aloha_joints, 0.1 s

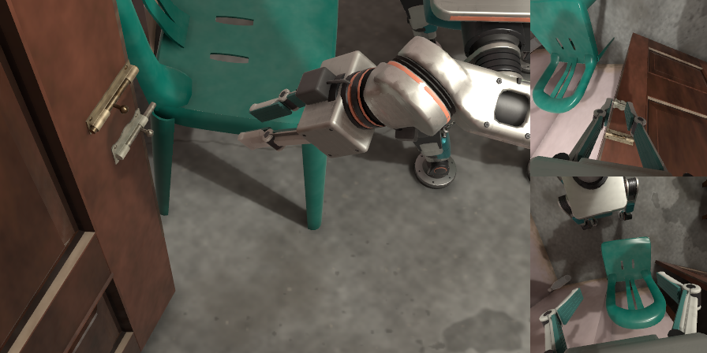R joints 135 5 -92 96 -100 107 -124, 493 45 932, 0 0 -100, 0 100 0, 144. L joints -21 65 49 119 107 -73 10, 541 537 803, 61 -27 -75, 33 94 -7, 29. Torso joints 139. Camera 550 1076 1686, -2 -47 -88, -100 -1 2
[-0.359, 1.126, 0.860, 2.072, 1.867, -1.276, 0.173, 0.20, 2.358, 0.093, -1.607, 1.669, -1.754, 1.860, -2.171, 1.00, 0.139]

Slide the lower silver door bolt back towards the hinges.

[-0.151, 1.078, 0.561, 1.953, 1.786, -0.961, -0.163, 0.20, 2.359, 0.093, -1.607, 1.668, -1.753, 1.862, -2.172, 1.00, 0.139]
